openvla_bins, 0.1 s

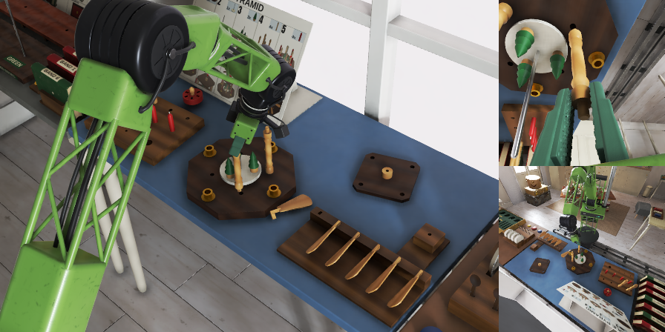R -33 -34 1545, -29 64 72, -24 68 -70, 18. Base. Camera 1950, -6 -73 -68

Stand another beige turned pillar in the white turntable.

128 128 128 128 128 128 1 128 128 128
